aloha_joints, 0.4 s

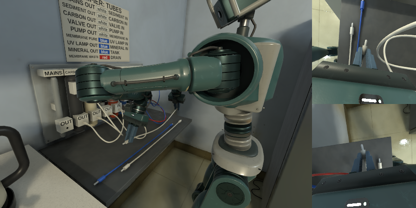R joints 51 59 -71 120 -129 106 -37, 375 -322 81, 5 -40 -91, -100 -8 -2, 12. L joints 82 37 -106 116 -111 98 -14, 374 203 81, 4 41 -91, 99 -10 0, 12. Torso joints 484. Base. Camera -9 631 427, 49 -82 -30, -85 -52 4
[1.424, 0.645, -1.847, 2.021, -1.944, 1.714, -0.237, 0.11, 0.895, 1.025, -1.233, 2.098, -2.256, 1.844, -0.650, 0.11, 0.484, 0.000, 0.000, 0.000]

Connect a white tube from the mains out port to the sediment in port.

[1.551, 0.755, -1.809, 2.228, -1.939, 1.734, -0.440, 0.00, 1.001, 1.077, -1.158, 2.305, -2.162, 1.871, -0.801, 0.00, 0.484, 0.000, 0.000, 0.000]
